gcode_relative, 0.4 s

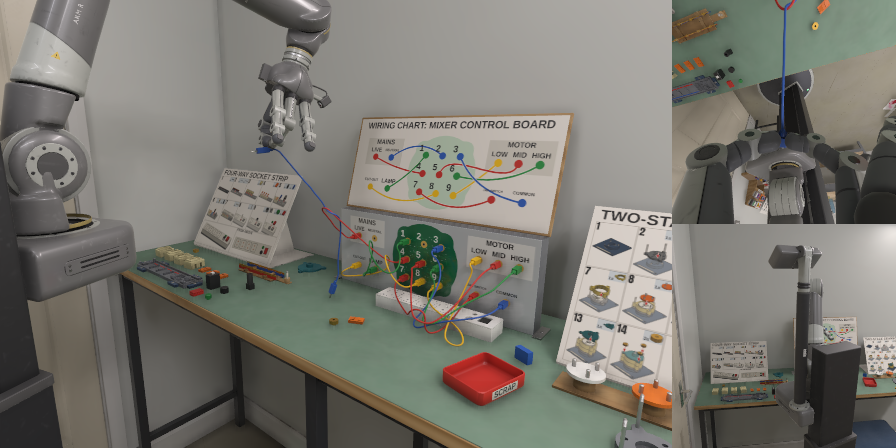R 394 -223 375, -32 19 -93, -61 -79 5, 4, tips 0 -16 159, 30 125 157, 0 11 160, -30 116 164. Base. Camera -404 -715 416, 90 39 -22, 39 -92 -1

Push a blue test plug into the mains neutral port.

G91 G1 X-12.9 Y-1.3 Z42.4 A0.9 B1.1 C2.1 S0.0
